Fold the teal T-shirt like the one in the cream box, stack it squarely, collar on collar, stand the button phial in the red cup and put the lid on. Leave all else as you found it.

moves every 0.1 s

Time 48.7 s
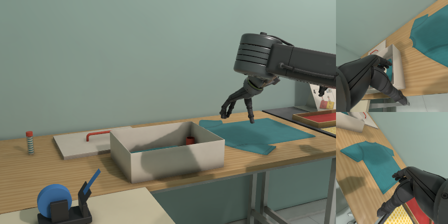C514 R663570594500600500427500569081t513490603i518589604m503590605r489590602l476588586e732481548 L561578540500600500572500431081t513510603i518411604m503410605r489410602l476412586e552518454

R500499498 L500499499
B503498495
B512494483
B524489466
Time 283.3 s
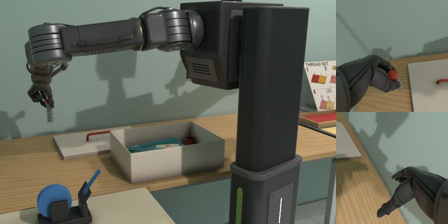C514 R532560649500600500426500567081t512489603i517585605m503589605r489591602l477588586e624504624 L394573567521594527578500438018t513478605i520449606m505447605r491464547l482465543e429513471

L561505547e493500532
L576504554e493499541
L590502557e494498553
L604499557500499500500e496493563
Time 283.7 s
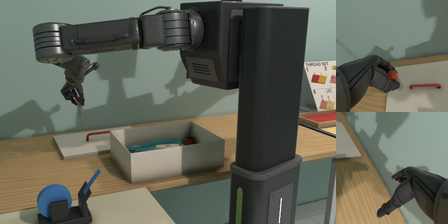C514 R532560649500600500426500567081t512489603i517585605m503589605r489591602l477588586e624504624 L420574586522594526577500437018t512478605i520449606m505447605r491464547l482465543e427513484

L613496551500497499500e501487576
L614493541501494499500e509478586
Re499501501 L604491529501493500500e516469585
L588490517501492500500e524464579
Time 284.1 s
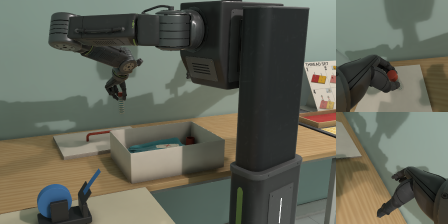C514 R532561649500600500426500567081t512489603i517585605m503589605r489591602l477588586e624504624 L457572600520594528581500442018t512478605i520449606m505447605r491464547l482465543e428507511

L570489507500493500500e528462567
L553490501500494500500e527464551
L537492498e524470537
L522495497e516480522
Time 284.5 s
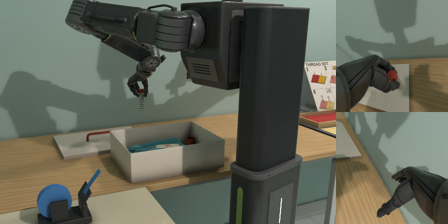C514 R532561649500600500426500567081t512489603i517585605m503589605r489591602l477588586e624505624 L475570602518594529585501447018t512478605i520449606m505447605r491464547l482465543e437495530

L510496497500499499500
hold
L501499498
hold
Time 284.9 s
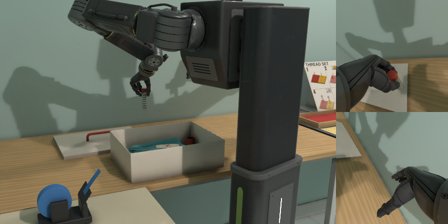C514 R532561649500600500426500567081t512489603i517585605m503589605r489591602l477588586e624505624 L477569601518594529585500448018t512478605i520449606m505447605r491464547l482465543e439492532

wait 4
L499500498
hold
hold
hold
Lt500489497i499507498 B496500497
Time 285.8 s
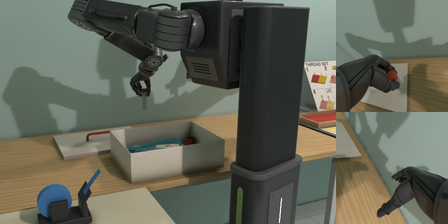C514 R532561649500600500426500567081t512489603i517585605m503589605r489591602l477588586e624505624 L477569601518594529585500447018t512478605i520449606m505447605r491464547l482465543e439492532

B486501487
L501498497500500501500 B471502474
B457503463
B448503455
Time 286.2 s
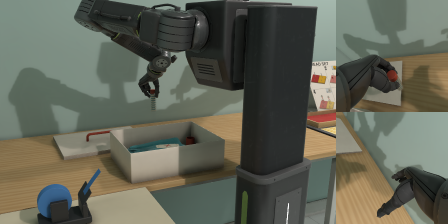C514 R548561641500600500431500572081t512489603i517585605m503589605r489591602l477588586e639505609 L489570598520594527581500442017t511478605i520449606m505447606r491464547l482465543e447492531

B444504451
B445504451
B450504455
B459503464
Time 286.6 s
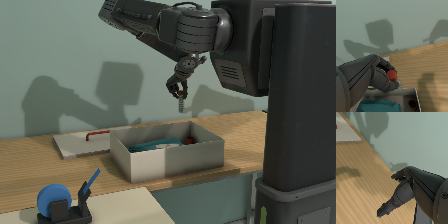C514 R581560620499600500442499581081t512489603i517585605m503589605r489591602l477588586e664505576 L516569585523594525572501431017t511478605i520449606m505447606r491464547l482465543e464492527

B473502476
B488501489
hold
hold
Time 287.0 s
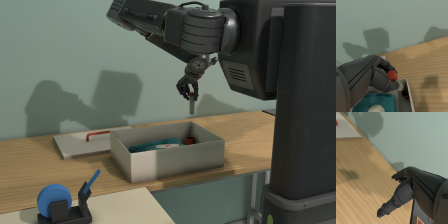C514 R589560612499600500445499584081t512489603i517585605m503589605r489591602l477588586e671505565 L523569581524594524569500427017t511478605i520449606m505447606r491464547l482465543e469492525

hold
hold
hold
Lt503489498
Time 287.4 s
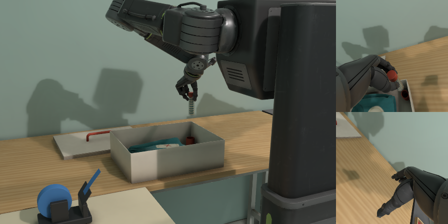C514 R589560613500600500445500584081t512489603i517585605m503589605r489591602l477588586e671505565 L523569581525594524569500427017t511478605i520449606m505447606r491464547l482465543e469492525

hold
hold
L499503499
L500505498
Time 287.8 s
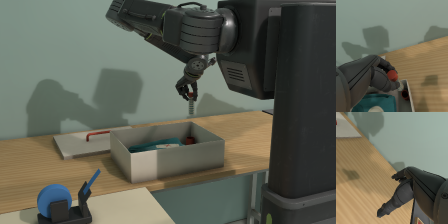C514 R589561613500600500445500584081t512489603i517585605m503589605r489591602l477588586e671505565 L523569582525594523569500427018t512478605i520449606m505447606r491464547l482465543e469492525

L500508498
L499510498
L499512499
L499514499
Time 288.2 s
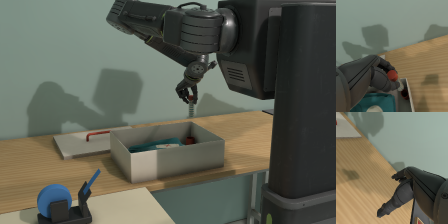C514 R589561613500600500445500584081t512489603i517585605m503589605r489591602l477588586e671505565 L523573582525594524569500427018t512478605i520449606m505447606r491464547l482465543e469495525

L499515499
L499516499e503510504
L499517498500499500500t501489497
L499517498
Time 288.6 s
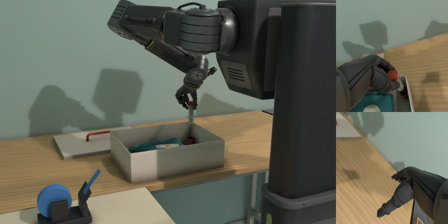C514 R589561613500600500445500584081t512489603i517585605m503589605r489591602l477588586e671505565 L523578582525594523569500428018t512478605i520449606m505447606r491464547l482465543e470498527

L499517498
L499516498
L500516499
L500515499
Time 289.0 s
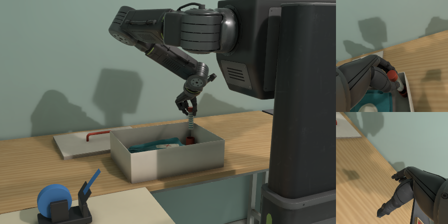C514 R589561613500600500445500584081t512489603i517585605m503589605r489591602l477588586e671505565 L522584581524594523569500428017t512478605i520449606m505447606r491464547l482465543e470503528

L500514499e499517499
L499512498e496519496
L499511498e497515497
L499509499e500512499
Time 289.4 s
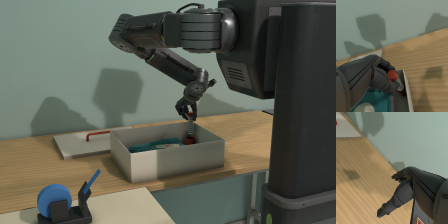C514 R589561613500600500445500584081t512489603i517585605m503589605r489591602l477588586e671505565 L522589581524594523569500428017t512478605i520449606m505447606r491464547l482465543e470509527

Le502506501
L500502499
hold
hold
